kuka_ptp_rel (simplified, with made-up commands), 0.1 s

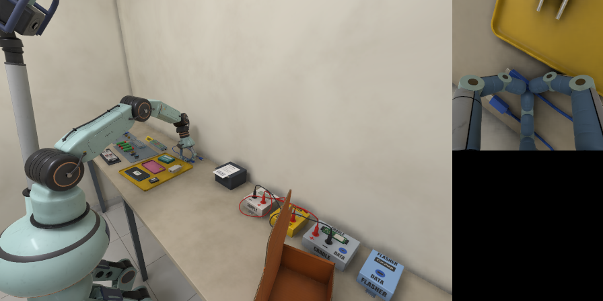R joints -23 58 54 -23 69 -59, 588 179 2, 0 -34 -94, -4 94 -34, 7, tips 0 -11 128, 10 5 130, -11 6 131. Torso joints 243. Base. Camera -37 -824 629, 60 67 -43, 74 -67 1

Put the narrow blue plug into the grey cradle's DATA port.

PTP_REL {A1 -0.01, A2 -0.13, A3 0.01, A4 0.02, A5 0.11, A6 -0.04}
GRIP(0.0)
